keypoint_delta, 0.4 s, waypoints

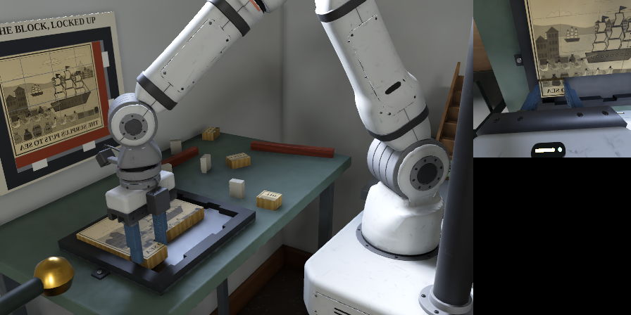R -162 421 667, 1 100 0, 56 0 83, 47. Base. Camera 461, -1 37 93, 100 4 0

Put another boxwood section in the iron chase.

R496506499504501508494501493 B500500500
